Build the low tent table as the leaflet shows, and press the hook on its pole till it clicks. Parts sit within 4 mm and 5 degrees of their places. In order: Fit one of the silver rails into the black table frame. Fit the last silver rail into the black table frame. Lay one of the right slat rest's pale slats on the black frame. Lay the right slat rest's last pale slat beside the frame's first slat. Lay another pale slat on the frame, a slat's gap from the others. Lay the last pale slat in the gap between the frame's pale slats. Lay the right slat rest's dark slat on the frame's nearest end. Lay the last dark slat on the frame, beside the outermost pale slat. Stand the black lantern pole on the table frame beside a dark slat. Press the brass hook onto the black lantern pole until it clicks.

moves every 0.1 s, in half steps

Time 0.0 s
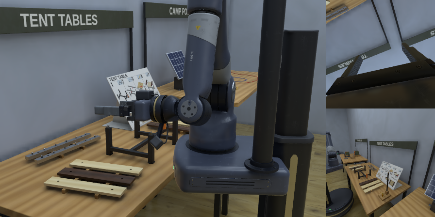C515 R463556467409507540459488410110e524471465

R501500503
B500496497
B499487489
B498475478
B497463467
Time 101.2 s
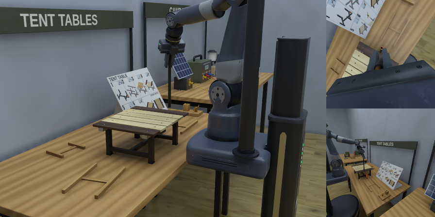C515 R506553648486590541595500532013e567478565

R461550531
R472552520
R489538508
R498522504
R501518502
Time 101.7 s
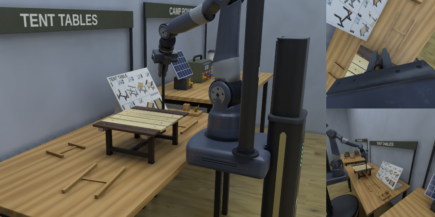C515 R498565654486590541595500532013e559478574

R502520499
R502514499
hold
hold
R498508501
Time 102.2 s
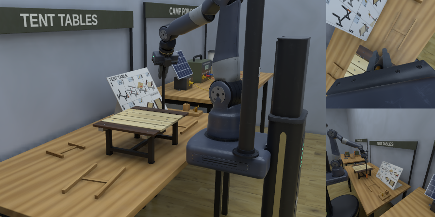C515 R498567654486590541595500532013e558478575

hold
R497508500
R500508497
hold
R503508498
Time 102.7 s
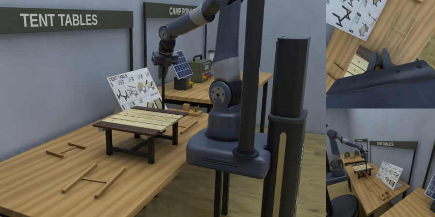C515 R498567654486590542595499532013e558478575

hold
R503508500
hold
R504508502
hold
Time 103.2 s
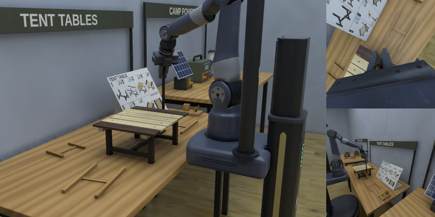C515 R499567654486590541595500532013e559478574

R502508503
R500508503
hold
R498508501
R498508501
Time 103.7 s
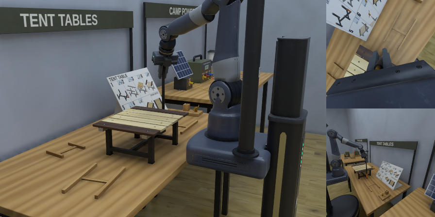C515 R498567654486590541595500532013e558478575

R500508500
R502510499
hold
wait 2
R498508501
R496508501
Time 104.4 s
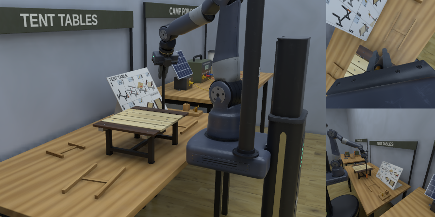C515 R498567654486590541595500532013e558478575

R496508498
R499508496
R502508496
R503508498
R503508498
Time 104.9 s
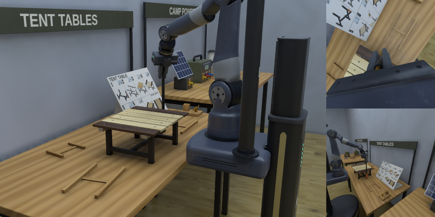C515 R498567654486590542595499532013e559478574

R506508498
R506508501
R505508504
R504508505
R501508504
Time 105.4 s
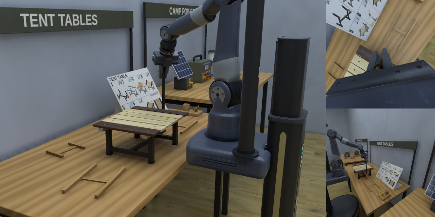C515 R499567654485590541595501532013e559478574

R501508504
R498508504
R497506502
R496508501
R499508498
